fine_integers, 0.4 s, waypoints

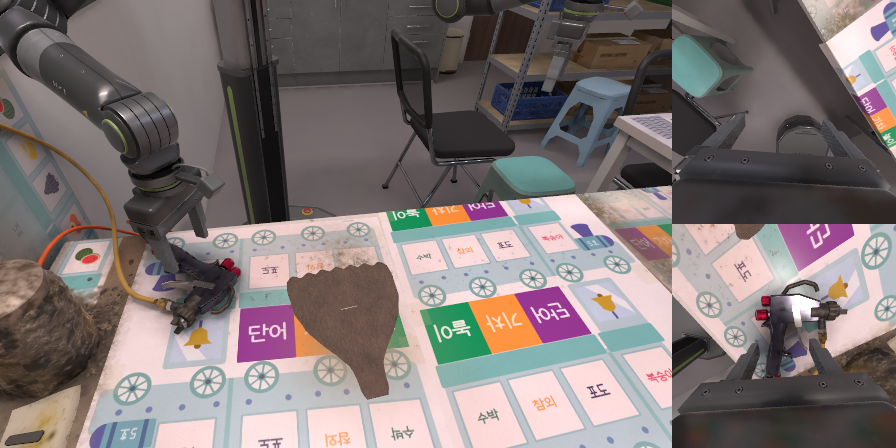R 296 -541 838, 0 1 -100, 31 -95 -1, 71. L 641 234 967, 0 0 -100, 0 -100 0, 110. Camera 731 -743 1251, -44 62 -65, 81 59 1
29550,-54104,83839,-30963,-4973,-53,7113,64115,23407,96731,-31392,-9,27,11000

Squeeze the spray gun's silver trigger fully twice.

29464,-54190,82391,-30963,-4974,-51,7113,64073,23398,96731,-31403,-9,14,11000
